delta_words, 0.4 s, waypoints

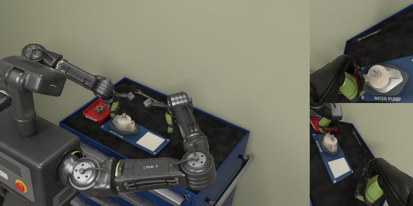R 115 1008 1218, 0 100 -1, 5 1 100, 10, tips 17 29 107, 18 64 108, 6 44 74, -10 40 66, -21 39 60. L -103 1091 1391, 0 100 0, -21 0 -98, 2, tips 18 -34 106, 18 -58 107, 6 -43 71, -9 -40 63, -21 -40 57. Base. Camera 2111, 3 59 81, 100 -6 0

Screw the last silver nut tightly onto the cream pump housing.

R right 1 tipaway 0 close 1t500500500i500500500m500500500r500500500l501500499 L right 2 down 1 away 1 cw 49 close 1t500493497i501505498m500500498r500499498l500500498 B500500500
